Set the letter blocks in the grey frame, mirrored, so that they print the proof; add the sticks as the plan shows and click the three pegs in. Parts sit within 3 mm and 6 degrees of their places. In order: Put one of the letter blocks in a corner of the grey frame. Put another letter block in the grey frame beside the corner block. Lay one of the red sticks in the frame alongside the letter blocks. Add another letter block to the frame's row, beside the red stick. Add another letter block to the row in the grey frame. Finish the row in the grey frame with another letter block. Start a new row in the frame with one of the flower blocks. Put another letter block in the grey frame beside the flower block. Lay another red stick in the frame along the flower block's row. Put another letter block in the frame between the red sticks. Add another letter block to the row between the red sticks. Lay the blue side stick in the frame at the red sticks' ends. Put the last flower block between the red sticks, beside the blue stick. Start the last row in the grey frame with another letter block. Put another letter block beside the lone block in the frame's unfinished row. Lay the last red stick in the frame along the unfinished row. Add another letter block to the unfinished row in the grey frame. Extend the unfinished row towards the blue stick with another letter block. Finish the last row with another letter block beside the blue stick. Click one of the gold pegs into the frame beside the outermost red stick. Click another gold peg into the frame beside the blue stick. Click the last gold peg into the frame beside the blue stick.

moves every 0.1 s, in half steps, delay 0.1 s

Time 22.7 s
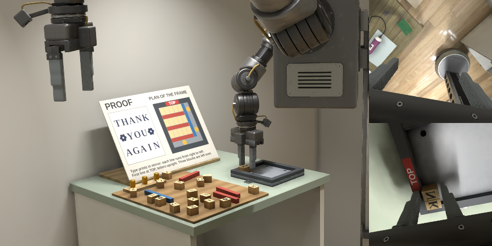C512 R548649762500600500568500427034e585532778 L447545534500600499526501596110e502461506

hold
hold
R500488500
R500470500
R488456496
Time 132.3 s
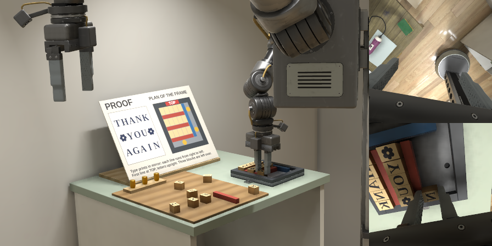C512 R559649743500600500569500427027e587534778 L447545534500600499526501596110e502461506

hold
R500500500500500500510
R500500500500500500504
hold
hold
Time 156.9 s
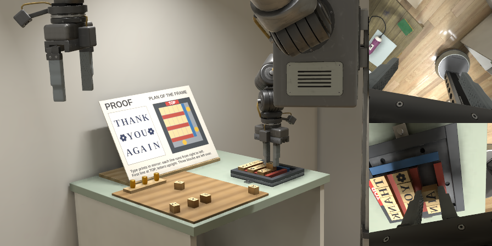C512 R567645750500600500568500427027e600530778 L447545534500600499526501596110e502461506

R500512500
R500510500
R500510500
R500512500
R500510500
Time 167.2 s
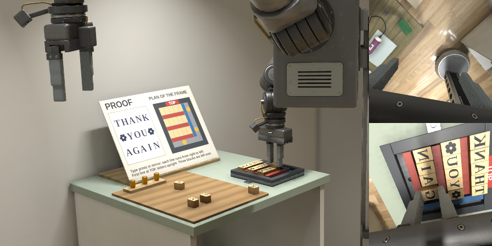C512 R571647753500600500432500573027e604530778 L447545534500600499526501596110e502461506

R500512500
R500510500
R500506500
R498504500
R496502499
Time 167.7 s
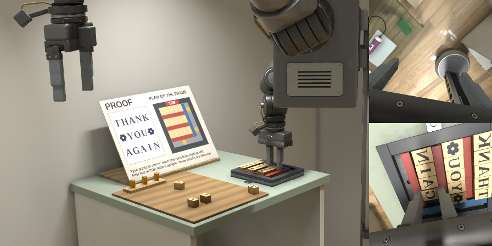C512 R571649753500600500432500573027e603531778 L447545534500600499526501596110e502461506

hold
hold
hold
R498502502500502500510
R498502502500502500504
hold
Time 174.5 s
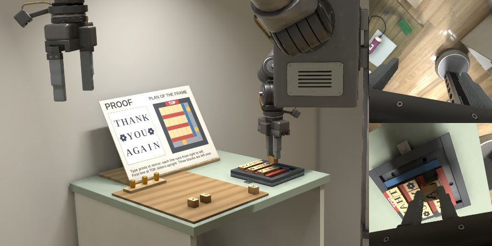C512 R572641755500600500561500421027e609525777 L447545534500600499526501596110e502461506

hold
R500500500500498500500
R500500498
hold
hold
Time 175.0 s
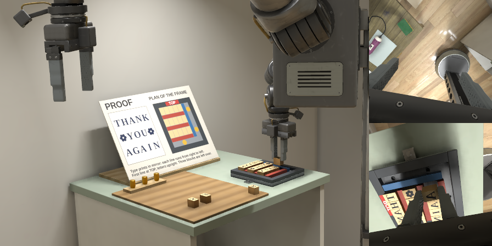C512 R575642756500600500568500426027e610525777 L447545534500600499526501596110e502461506

R500502500
R500504500500498500500
R500508500
R500510500
R502510500
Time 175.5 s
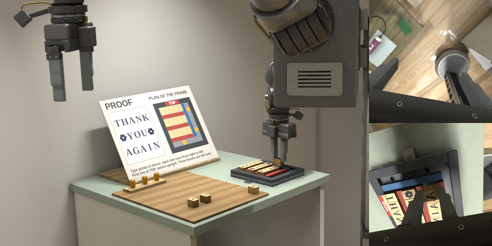C512 R575643756500600500568500427027e609525777 L447545534500600499526501596110e502461506

R502512500
R500512500
R500512500
R500512500
R500512500
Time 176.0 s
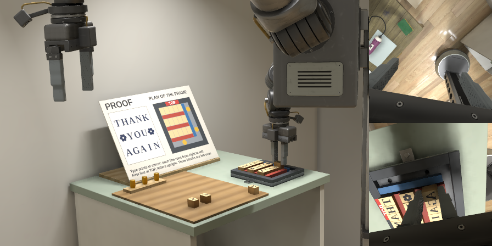C512 R575646756500600500568500427027e607527777 L447545534500600499526501596110e502461506

R500512500
R500510500
R498508500
R498506500
R498504500
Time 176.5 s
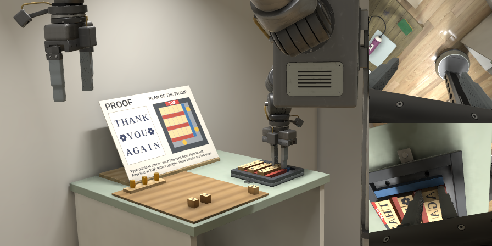C512 R574649756500600500568500427027e605528778 L447545534500600499526501596110e502461506

R498500500
hold
R498500500
hold
hold
hold
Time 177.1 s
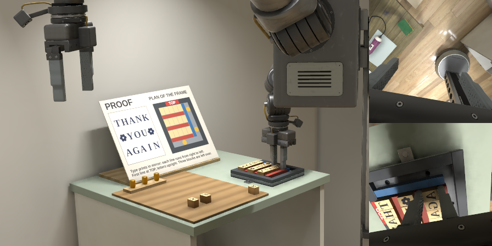C512 R574649756500600500568500427027e605528778 L447545534500600499526501596110e502461506

R500500500500500500510
R500500500500500500504
hold
hold
hold
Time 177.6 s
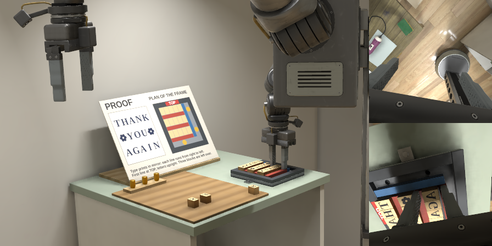C512 R574649757500600500568500427031e605528778 L447545534500600499526501596110e502461506

hold
R500496500
R500480500
R494460499
R476448495
R453452486
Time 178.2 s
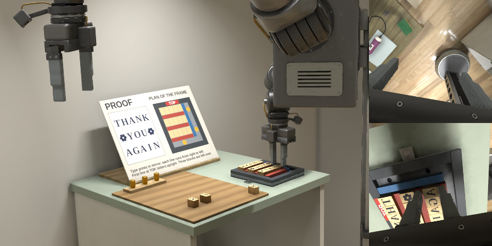C512 R573644756500600500568500427031e608525777 L447545534500600499526501596110e502461506

R422470480
R400490475
R383500471
R377500470e375528500
R375500468e372522494
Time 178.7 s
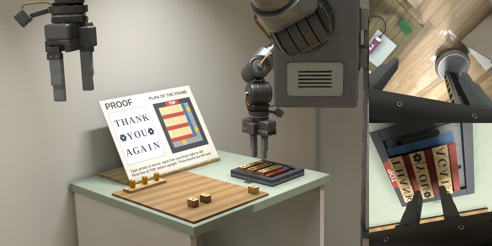C512 R551639751500600500568500427031e587531779 L447545534500600499526501596110e502461506

R375498468e375518486
R375500466e380518479
R375500468e381512471
R373500468e386512463
R375500470e391514456
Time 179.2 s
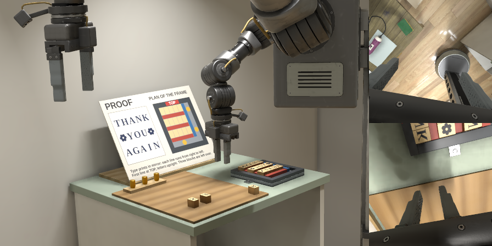C512 R519639742500600500568500427031e557535772 L447545534500600499526501596110e502461506

R375500468e395512450
R375498468e398508445
R375498468e401508437
R377500470e404506429
R375500470
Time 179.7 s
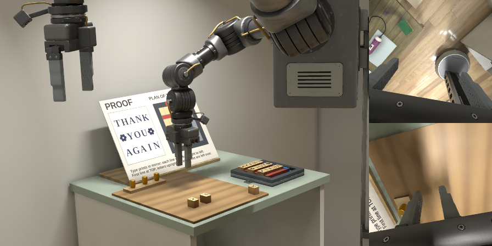C512 R488639734501600500568499427031e531538757 L447545534500600499526501596110e502461506

R375498470
R383498471
R395502472
R416510479
R439514486502498502500
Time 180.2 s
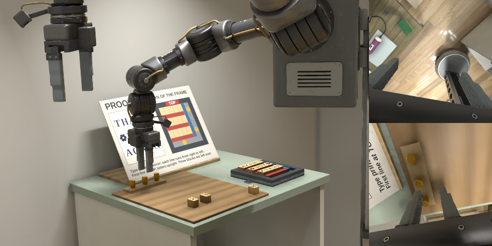C512 R459639726501600499568499427031e510540732 L447545534500600499526501596110e502461506

R469510494
hold
hold
hold
R500504502
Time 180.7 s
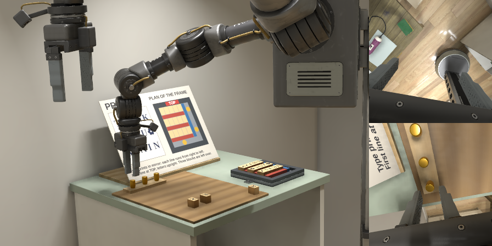C512 R453641725500600500569500427031e507542726 L447545534500600499526501596110e502461506

R500516500
R500528500
R500530500
R500526502
R500518500
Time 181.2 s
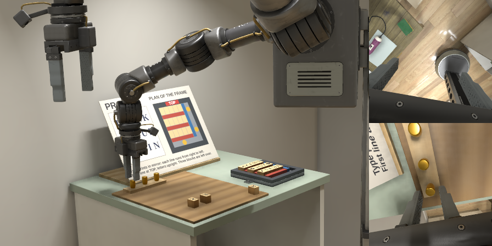C512 R453646725500600500569500427031e507546722 L447545534500600499526501596110e502461506

hold
R502504500
hold
R500500500500500500469
R500500500
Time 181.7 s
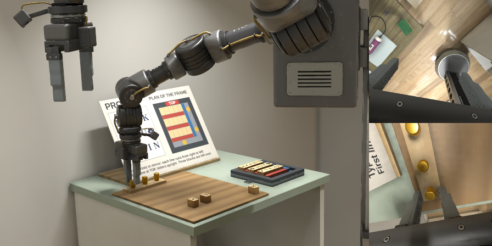C512 R453648725500600500569500427031e507547722 L447545534500600499526501596110e502461506

hold
hold
hold
hold
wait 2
R500468500
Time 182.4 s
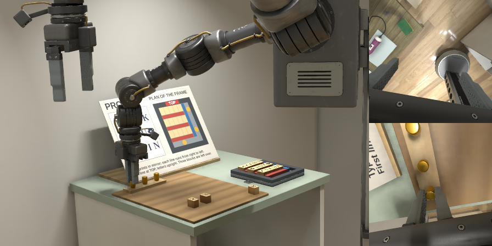C512 R453648725500600500569500427016e507547722 L447545534500600499526501596110e502461506

R504440501
R522436503
R548458506
R575478510
R595492514
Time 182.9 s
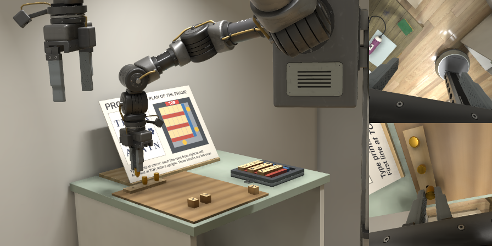C512 R461637726499600501569501427016e514538739 L447545534500600499526501596110e502461506

R613500516
R621500516
R625500514
R625500514
R627500516
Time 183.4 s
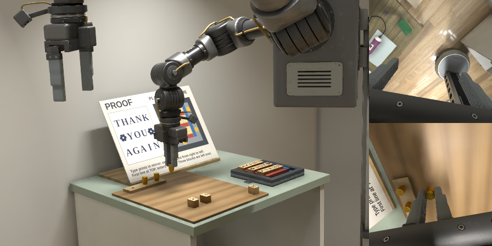C512 R491636731499600501569501427016e535537760 L447545534500600499526501596110e502461506

R625500516
R625502516
R625502516498502498500e591490544
R623500518
R625500516
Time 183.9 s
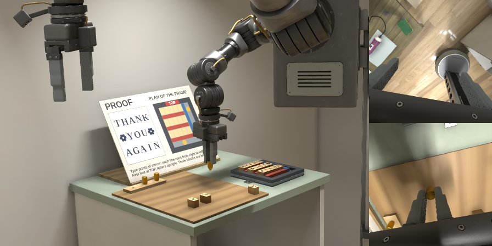C512 R522636735500600500568500427016e559536773 L447545534500600499526501596110e502461506

R625500516
R625500516
R625500518
R623500516
R617504515
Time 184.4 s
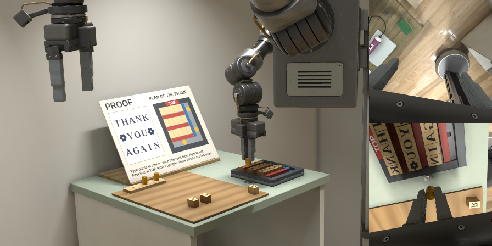C512 R553637740500600500568500427016e587532778 L447545534500600499526501596110e502461506

R605510513
R587518513
R565520510
R535514507
hold
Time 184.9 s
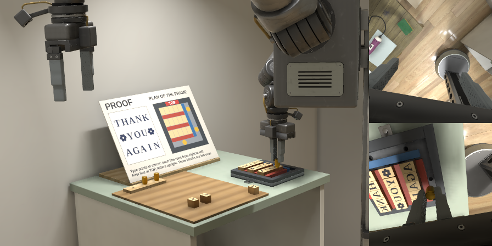C512 R573640742500600500568500427016e604528778 L447545534500600499526501596110e502461506

hold
hold
R500500500502500500500
hold
hold
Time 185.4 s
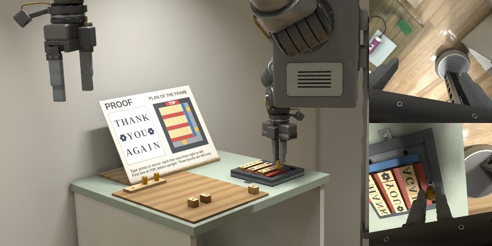C512 R573640742500600500568501427016e604528778 L447545534500600499526501596110e502461506

hold
R500502498
R500506498
R502510496
R502512496
R502512498
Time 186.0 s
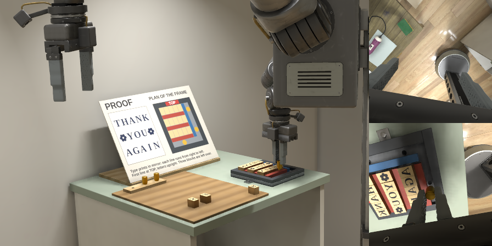C512 R573642742500600501568500427016e603529778 L447545534500600499526501596110e502461506

R502510498
R502512498
R500512500
R498512502
R496510503
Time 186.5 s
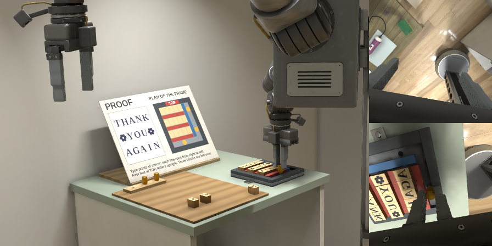C512 R573645742500600501568500427016e602531778 L447545534500600499526501596110e502461506

R496510503
R498508504
R500500500
R500500502
R500500502
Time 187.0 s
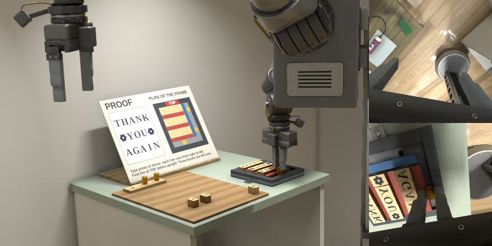C512 R573646742500600500568501427016e601532778 L447545534500600499526501596110e502461506

hold
hold
hold
R500498500
R498498502
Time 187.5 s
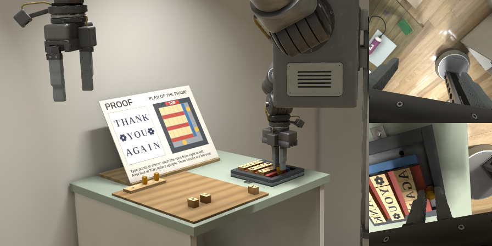C512 R573646742500600500568501427016e601531778 L447545534500600499526501596110e502461506

R498500504
R498502502
R500504500
R502506498
R502506498
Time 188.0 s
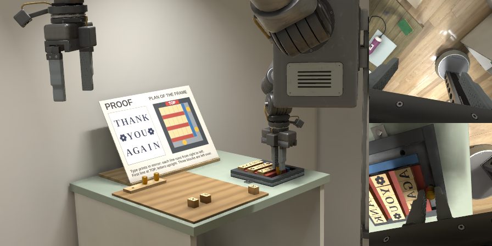C512 R572647743500600500568501427016e601532778 L447545534500600499526501596110e502461506

R500506498
R500504500
hold
hold
R500506500
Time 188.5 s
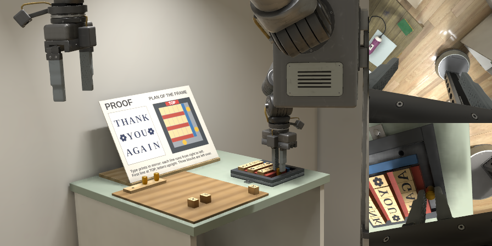C512 R572648743500600500568501427016e601532778 L447545534500600499526501596110e502461506

R500510502
R500512502
R499514504
R499516504
R499516504
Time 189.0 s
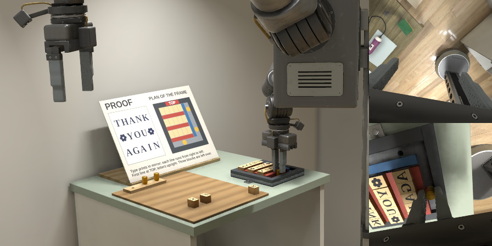C512 R572649743500600500568500427016e600533778 L447545533500600499526501596110e502461506

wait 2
R502504502
R502500500
R500496500
hold
R500494498
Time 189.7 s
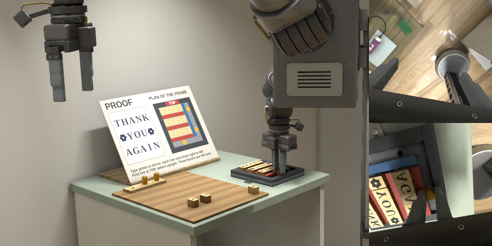C512 R572649743500600500568500427016e600533778 L447545534500600499526501596110e502461506

R500494498500500500500
hold
hold
R500498498
hold
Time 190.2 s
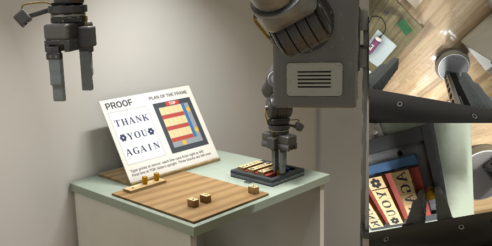C512 R572649743500600500568500427016e600533778 L447545534500600499526501596110e502461506

hold
hold
R500500500
hold
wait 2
R500500500500500500510
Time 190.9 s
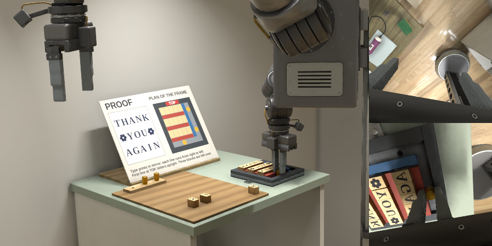C512 R572649743500600500568500427016e600533778 L447545534500600499526501596110e502461506

R500500500500500500505
hold
R500486500
R500466498
R488450498
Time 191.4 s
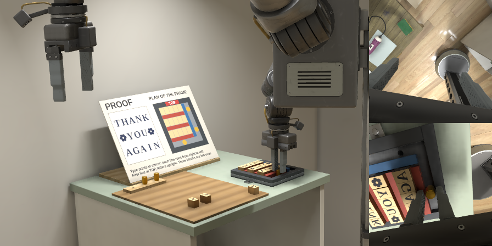C512 R572646743500600500568500427021e601531778 L447545534500600499526501596110e502461506

R466448496500500500509
R434462494
R408482492
R388496492
R378500492
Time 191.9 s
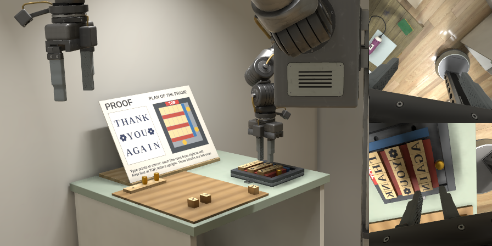C512 R555638741500600500568500427030e591533778 L447545534500600499526501596110e502461506

R372500490e384522491
R374500490e383516483
R372500490e386512477
R372500490
R370500489
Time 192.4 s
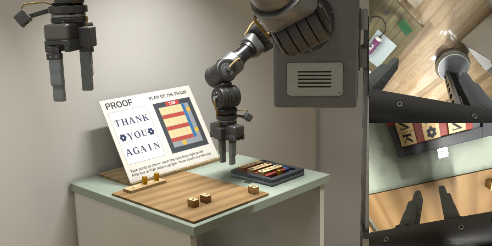C512 R523639738500600500568500427030e562538774 L447545534500600499526501596110e502461506

R374500492
R372500492
R374498492
R374500490
R374498490
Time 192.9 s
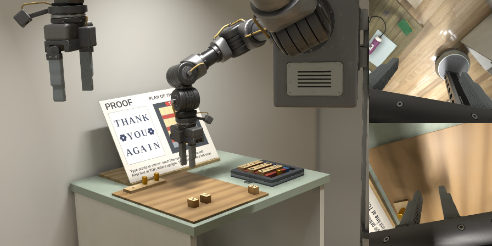C512 R491639736500600500568500427030e538540761 L447545534500600499526501596110e502461506

R376500490
R384500491
R402504493
R424510496
R454512498
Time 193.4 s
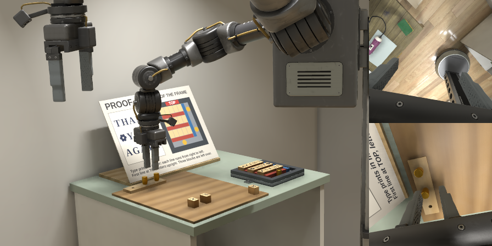C512 R464639733501600499568499427030e518542742 L447545534500600499526501596110e502461506

R480508501
hold
hold
R502500500
R502504500
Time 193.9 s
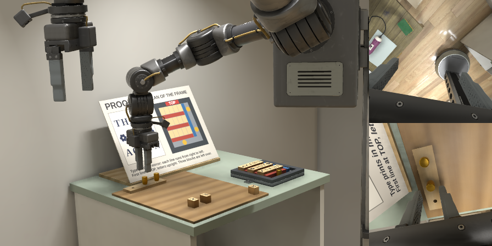C512 R462640733500600500568500427030e515543739 L447545534500600499526501596110e502461506

R502518500
R504530501
R502532500
R502526500
R502518500
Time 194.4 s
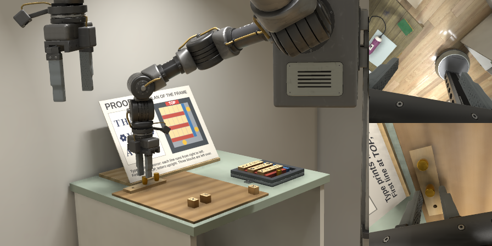C512 R462646733500600500568500427030e515546737 L447545534500600499526501596110e502461506

R500508500
hold
hold
R500500500500500500470
hold
hold
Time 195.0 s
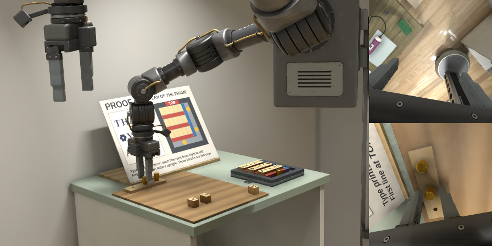C512 R462648734500600500568500427029e515547736 L447545534500600499526501596110e502461506

hold
hold
hold
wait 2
R500470500
R504442501
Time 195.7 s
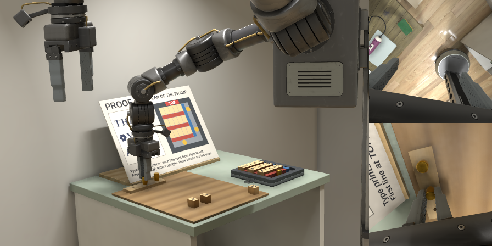C512 R462646734500600500568500427016e515546737 L447545534500600499526501596110e502461506

R522436505
R547458510
R575480516
R596494522
R612500526e589486580
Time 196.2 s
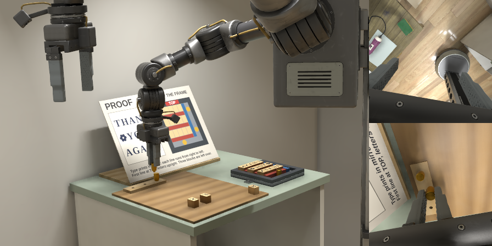C512 R475637737500600501568501427016e527540753 L447545534500600499526501596110e502461506

R619500527e593486574
R624498526
R625500528
R623500528
R621500528
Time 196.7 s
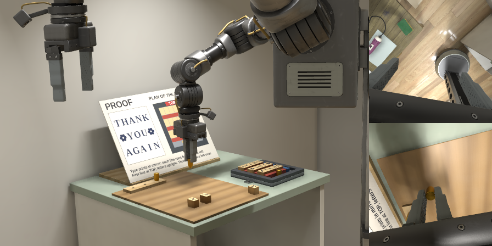C512 R506637744500600501568501427016e552537770 L447545534500600499526501596110e502461506

R621500528
R623500528
R623500528
R623500528
R623500528
